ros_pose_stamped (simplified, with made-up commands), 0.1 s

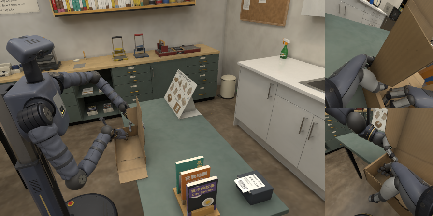R 367 112 838, -24 49 -84, 92 39 -4, 79, tips 16 0 125, 22 93 126, 4 94 125, -12 94 122, -28 94 107. L 495 107 865, -30 -83 -47, -95 27 12, 49, tips 24 -15 124, 20 -79 125, 4 -79 125, -12 -82 122, -28 -79 109. Base. Camera 390 -1094 1664, 22 86 -47, 96 -27 -6
right_pose: {position: {x: 0.3665, y: 0.1119, z: 0.8378}, orientation: {x: -0.534, y: -0.796, z: -0.142, w: 0.249}}
right_gripper: {position: 0.0786}
right_thumb: {thumb_x: 0.0160, thumb_y: -0.0002, thumb_z: 0.1250}
right_index: {index_x: 0.0222, index_y: 0.0932, index_z: 0.1257}
right_middle: {middle_x: 0.0038, middle_y: 0.0935, middle_z: 0.1252}
right_ring: {ring_x: -0.0124, ring_y: 0.0940, ring_z: 0.1217}
right_little: {little_x: -0.0278, little_y: 0.0945, little_z: 0.1071}
left_pose: {position: {x: 0.4952, y: 0.1073, z: 0.8651}, orientation: {x: 0.540, y: -0.667, z: 0.267, w: 0.438}}
left_gripper: {position: 0.0490}
left_thumb: {thumb_x: 0.0237, thumb_y: -0.0152, thumb_z: 0.1240}
left_index: {index_x: 0.0205, index_y: -0.0790, index_z: 0.1253}
left_middle: {middle_x: 0.0040, middle_y: -0.0793, middle_z: 0.1247}
left_ring: {ring_x: -0.0122, ring_y: -0.0816, ring_z: 0.1215}
left_little: {little_x: -0.0276, little_y: -0.0788, little_z: 0.1092}
base: {forward: 0.0000, left: 0.0000, turn_left: 0.000}

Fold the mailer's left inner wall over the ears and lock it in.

right_pose: {position: {x: 0.3672, y: 0.1131, z: 0.8370}, orientation: {x: -0.531, y: -0.797, z: -0.141, w: 0.251}}
right_gripper: {position: 0.0785}
right_thumb: {thumb_x: 0.0150, thumb_y: -0.0002, thumb_z: 0.1240}
right_index: {index_x: 0.0230, index_y: 0.0932, index_z: 0.1258}
right_middle: {middle_x: 0.0039, middle_y: 0.0933, middle_z: 0.1257}
right_ring: {ring_x: -0.0125, ring_y: 0.0939, ring_z: 0.1217}
right_little: {little_x: -0.0278, little_y: 0.0946, little_z: 0.1070}
left_pose: {position: {x: 0.4937, y: 0.1091, z: 0.8636}, orientation: {x: 0.535, y: -0.668, z: 0.275, w: 0.438}}
left_gripper: {position: 0.0480}
left_thumb: {thumb_x: 0.0152, thumb_y: -0.0157, thumb_z: 0.1238}
left_index: {index_x: 0.0205, index_y: -0.0771, index_z: 0.1252}
left_middle: {middle_x: 0.0039, middle_y: -0.0791, middle_z: 0.1247}
left_ring: {ring_x: -0.0123, ring_y: -0.0808, ring_z: 0.1216}
left_little: {little_x: -0.0278, little_y: -0.0782, little_z: 0.1093}
